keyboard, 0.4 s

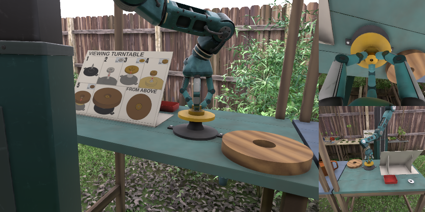R 127 145 680, 4 100 -3, 74 -5 -67, 24, tips 0 -21 151, 16 10 151, -18 10 151. Base. Camera 239, 1 22 98, 100 -3 0

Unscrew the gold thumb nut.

> d1 q45 x15
